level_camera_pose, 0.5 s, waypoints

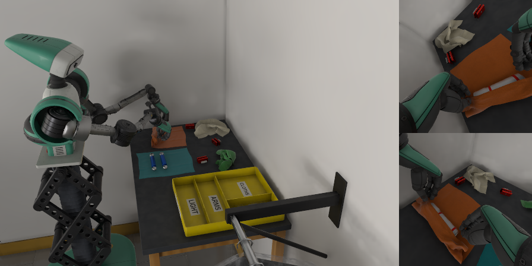R -246 1012 1898, -32 91 26, 88 18 43, 0, tips 14 44 123, 22 52 126, 3 50 125, -13 51 122, -28 53 110. L -266 1011 2051, -31 95 -6, -93 -31 -19, 5, tips 15 -39 124, 21 -58 126, 4 -61 125, -13 -59 122, -30 -64 111. Base. Camera 1069, -1 47 88, 100 3 0
R439753724468591526588518543000t500500500i500500500m500500500r500500500l500500500 L433753763469595494407469481005t500500500i500500500m500500500r500500500l500500500 B500500500

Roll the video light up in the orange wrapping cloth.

R439753725469591526588518544000t501503500i499497499m500499500 L435752763469595494407469481031t500516500i500489499m500491500r500490499l502492499 B501500500
